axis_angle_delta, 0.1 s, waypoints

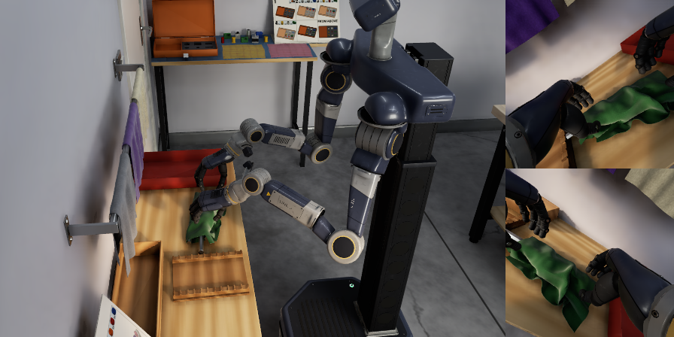R 520 -90 75, 17 17 -97, 98 5 18, 38, tips 15 19 125, 21 73 126, 4 73 126, -13 74 122, -27 75 109. L 537 67 76, 18 -21 -96, -96 18 -22, 39, tips 15 -19 124, 21 -73 125, 4 -73 125, -12 -73 122, -28 -74 109. Base. Camera 557 1322 1057, -11 -83 -54, -99 12 1

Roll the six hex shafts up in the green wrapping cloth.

right position: -1.4 -0.5 -0.9; rotation: 0.00 -0.73 -0.68 4.7; gripper: 3.4; thumb: 0.0 0.3 -0.1; index: 0.0 -0.2 0.0; middle: 0.0 -0.1 0.0; ring: 0.0 -0.1 0.0; little: 0.0 0.0 0.0
left position: -0.4 -0.1 -1.0; rotation: -0.22 -0.97 0.14 7.8; gripper: 3.2; thumb: 0.0 -0.3 -0.1; index: 0.0 0.0 0.0; middle: 0.0 0.2 -0.1; ring: 0.0 0.1 0.0; little: 0.0 0.0 0.0
base: 0.0 0.0 0.0
